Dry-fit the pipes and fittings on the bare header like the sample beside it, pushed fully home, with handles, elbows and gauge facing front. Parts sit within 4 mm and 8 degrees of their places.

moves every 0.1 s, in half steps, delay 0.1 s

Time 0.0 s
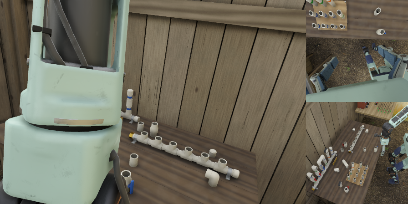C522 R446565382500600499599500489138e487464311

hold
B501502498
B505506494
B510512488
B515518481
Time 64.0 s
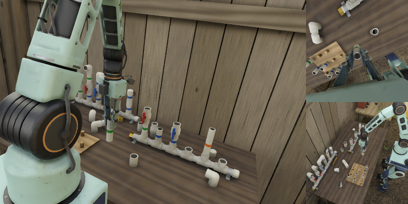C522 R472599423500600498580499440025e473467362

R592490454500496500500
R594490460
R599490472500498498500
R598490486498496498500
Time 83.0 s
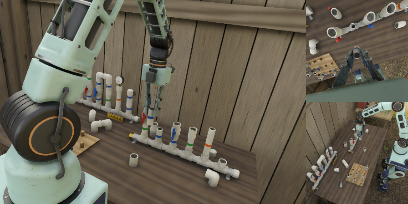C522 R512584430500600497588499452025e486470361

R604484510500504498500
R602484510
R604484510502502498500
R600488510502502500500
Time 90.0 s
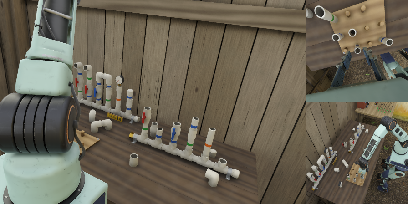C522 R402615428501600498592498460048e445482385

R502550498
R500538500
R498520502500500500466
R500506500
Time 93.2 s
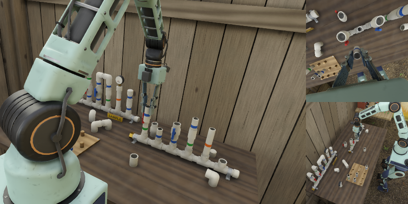C522 R508585439500600498587499450025e488473366

R598474510
R596476510
R588484508500502500500
R564500507
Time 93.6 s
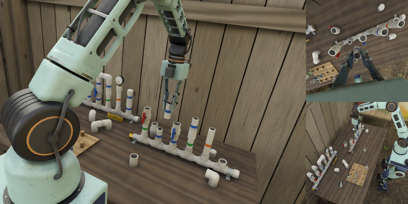C522 R530580441500600498586499449025e496478368

R538512504
R516514503
R504510502
R500506500
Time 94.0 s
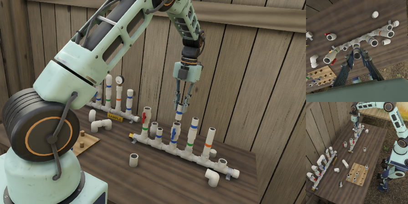C522 R540581442500600497586499448025e501483370

hold
hold
R496514502502500500500
R496528502
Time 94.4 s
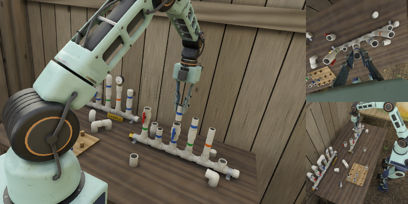C522 R540582442500600498586499448025e501483370

R498532502
R500528502
R500526500
R500526500500500498500
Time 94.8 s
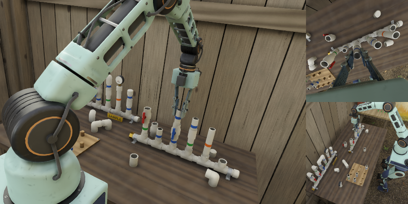C522 R540588443500600498586499448025e502484372

R500522500
R500516500
hold
R500510500
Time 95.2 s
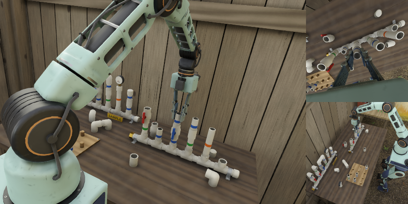C522 R540592443501600498585499448025e502485373

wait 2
R500506500
R500504500500500500515
R500502500
R500498500
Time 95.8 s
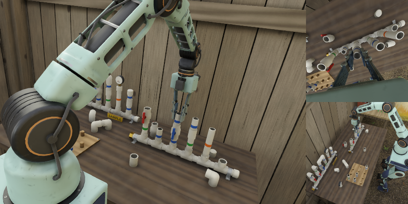C522 R540592443501600498585499448028e502485373

R500492500
R500490500
R500474500
R498454502
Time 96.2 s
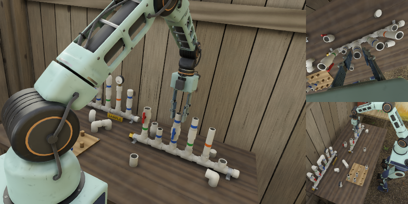C522 R540591443501600498585499448041e502485372

R492446508500506500500
R487450519500512500500
R483468529500522500500
R479484533500530500506e495510518
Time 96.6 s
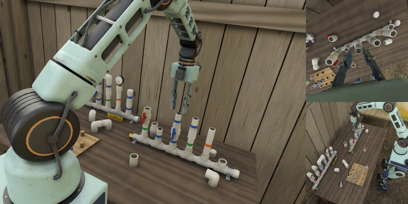C522 R538580445501600499583499444041e499482371

R477496533500534500500
R479500531500536500512
R481502531500536500500
R481504531500534500506
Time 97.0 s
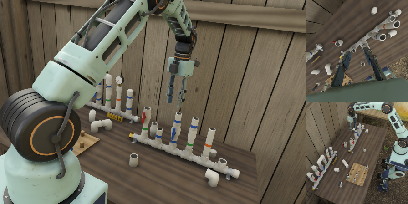C522 R534578452501600498566498425053e497484376

R481504531502536500500
R479504531502536498504
R481506529500534498500
R481506531500536500500
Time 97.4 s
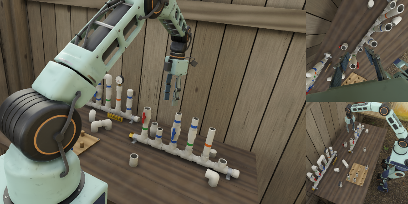C522 R529579458501600498543498410062e495487381

R481508529500536500500
R481510527502536500500
R481514529502536500500
R483518527500536500500
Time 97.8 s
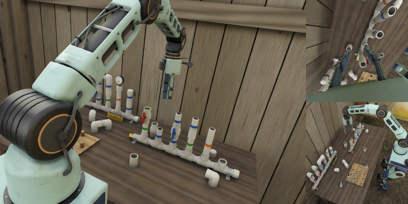C522 R525581465501600498517498402062e492491387

R483520527500534500500
R485522523502536498500
R487526521502536498500
R487528519500534500500
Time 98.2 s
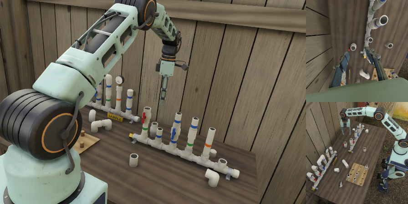C522 R522585471501600498489498401062e490495392

R491530516500536500500
R491532514502536500500
R492532512502536500500
R492534512500536500500
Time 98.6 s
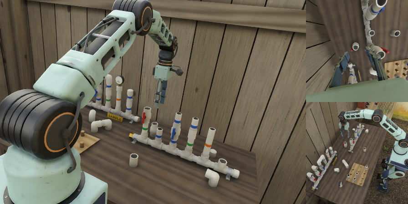C522 R519592474500600498463498407062e488500396

R494534510500534500500
R496534506502534498500
R496536504502536498500
R494536506500536500500
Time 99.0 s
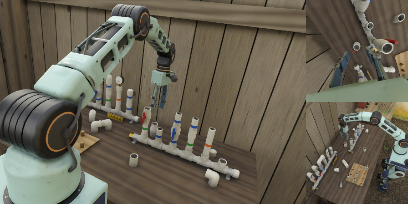C522 R518599476501600498439499421062e487504400

R498540506500534500500
R498544504502530500500
R498542502500520500500
R498540502500512500500
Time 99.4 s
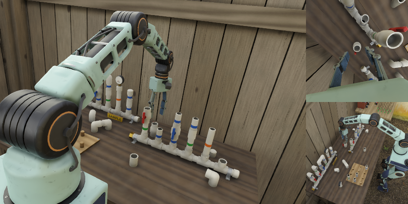C522 R517608477500600498421499439062e485508402

R500528502
R500516498
hold
R500502500
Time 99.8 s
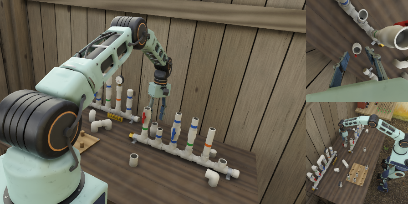C522 R517615478500600498417499444062e486511404

hold
hold
R500522500502500502500
R502546500502498504500
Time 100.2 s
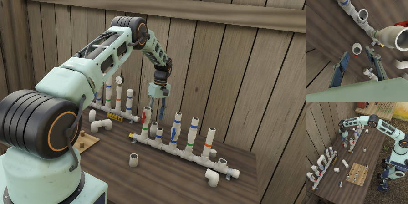C522 R517615478500600498418499443062e486511404

R502566500
R500572502e514538509
R498556502
R502532500502500500467
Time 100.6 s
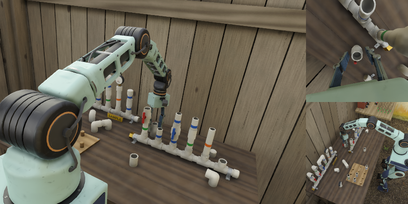C522 R517629478498600499418498443062e488518406

hold
R500498500
hold
R500492500
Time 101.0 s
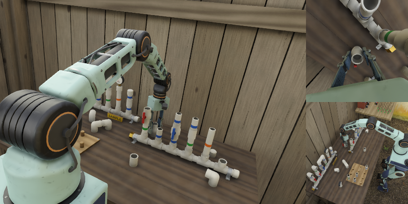C522 R517631478498600499418498443041e489519406

R500476500500498500500
R500458500500492500500
R500450498500482500500
R500450498500474500500
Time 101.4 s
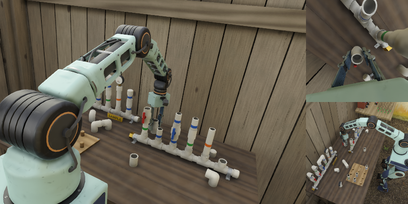C522 R517625478498600500421498439040e489517406

R500456498500468500500
R500460498500466500500
R500464498500464500500
R502464498500464500500
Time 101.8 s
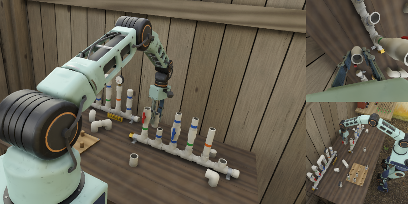C522 R517616477499600500438499422040e489511403

R500466498500464500500
R500466498500464500500
R500466496500464500500
R502466496500464500500
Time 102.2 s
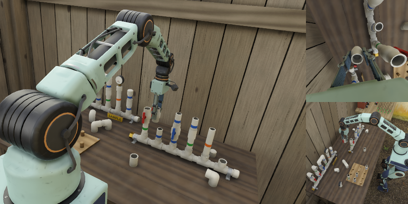C522 R517608477499600500462499407040e490507400

R502466496500462500500
R500466496500464500500
R500466496500464500500
R500466494500464500500
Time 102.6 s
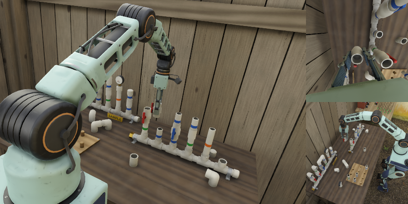C522 R517600476499600500490500400040e491503398

R502468492498466500500
R502466492498464500500
R502466492500464500500
R502468490500464502500
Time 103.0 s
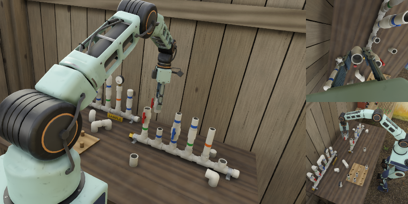C522 R518593474499600499518499402040e491500395

R504468488500464502500
R504468488500464500500
R501470484500462500500
R503472482500462500500
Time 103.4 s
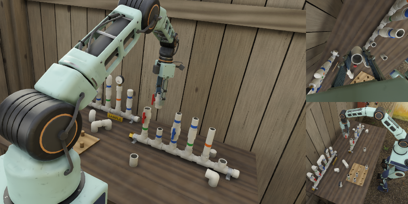C522 R518586472499600499544500410040e493496391

R505474478500464500500
R505478474500464500500
R505486470500464500500
R507492470498464500500
